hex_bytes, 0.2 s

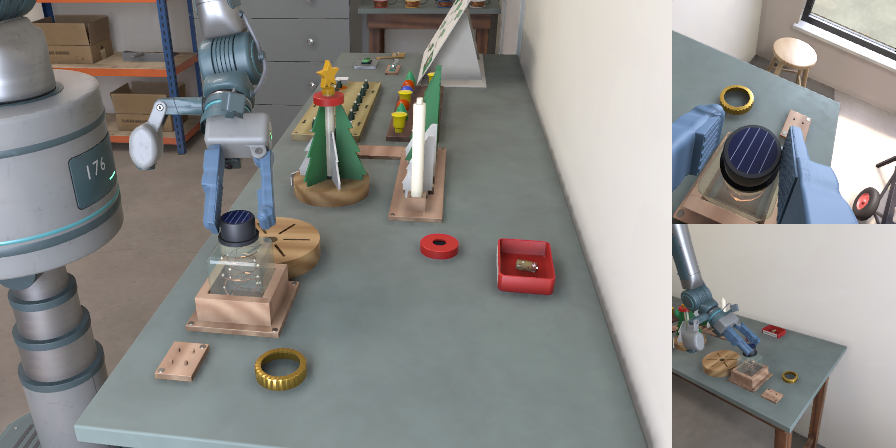R -157 364 740, -2 61 -79, -100 -1 2, 51. Base. Camera 500, -1 45 89, 100 3 0

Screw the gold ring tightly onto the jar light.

86E80C79D7F97EC7F7510800800800
